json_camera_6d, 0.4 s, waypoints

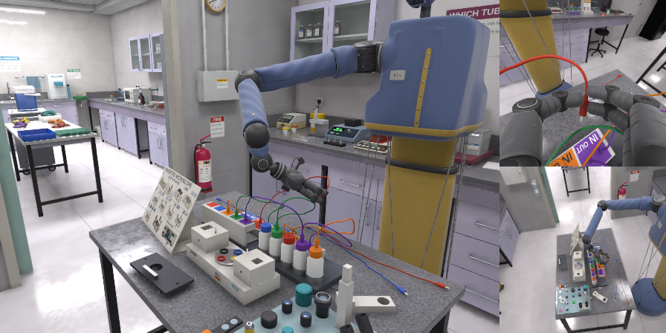R 268 106 1273, 86 46 22, 12 24 -96, 4, tips 0 -10 158, 15 15 158, -15 18 160. Base. Camera 690, -1 -96 -27
{"arm": {"position": [0.268, 0.106, 1.273], "rotation": [0.500, -0.853, -0.152, 0.115, 0.239, -0.964], "gripper": 0.004, "thumb": [0.000, -0.010, 0.158], "index": [0.015, 0.015, 0.158], "middle": [-0.015, 0.018, 0.160]}, "base": [0.000, 0.000, 0.000]}

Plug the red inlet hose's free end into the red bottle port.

{"arm": {"position": [0.260, 0.099, 1.253], "rotation": [0.262, -0.927, -0.270, -0.188, 0.226, -0.956], "gripper": 0.000, "thumb": [0.000, -0.005, 0.155], "index": [0.015, 0.014, 0.158], "middle": [-0.015, 0.011, 0.157]}, "base": [0.000, 0.000, 0.000]}
